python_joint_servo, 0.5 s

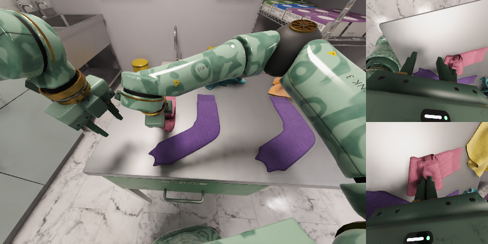R joints 118 10 -99 109 -147 110 -15, 529 -4 886, 51 -10 -86, 84 -17 52, 4. L joints 118 44 -85 122 132 -108 -16, 470 138 939, 13 -11 -99, 76 -63 17, 49. Torso joints 178. Base. Head -12 50. Camera 218 -16 1205, 63 -13 -77, -21 -98 0
right.servo_j([2.052, 0.179, -1.727, 1.899, -2.563, 1.925, -0.260])
right.gripper.move(0.004)
left.servo_j([2.056, 0.759, -1.484, 2.124, 2.309, -1.884, -0.276])
left.gripper.move(0.049)
torso.move(0.178)
base.move(0.000, 0.000, 0.000)
head.move(-0.209, 0.873)

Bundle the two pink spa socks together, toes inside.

right.servo_j([2.073, 0.164, -1.760, 1.915, -2.559, 1.902, -0.209])
right.gripper.move(0.002)
